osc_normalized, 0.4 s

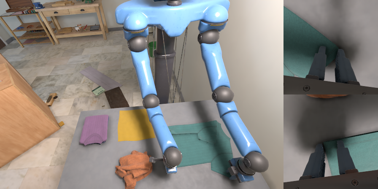R 648 -107 818, -9 0 -100, -100 -3 9, 26. L 716 216 819, 0 0 -100, 100 3 0, 22. Base. Camera 847 -215 1643, -68 0 -73, 7 100 -6

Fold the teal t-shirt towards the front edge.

[-0.003, 0.005, -0.039, 0.000, 0.000, 0.000, 0.44, 0.002, 0.000, -0.036, 0.000, 0.000, 0.000, 0.54, 0.000, 0.000, 0.000]
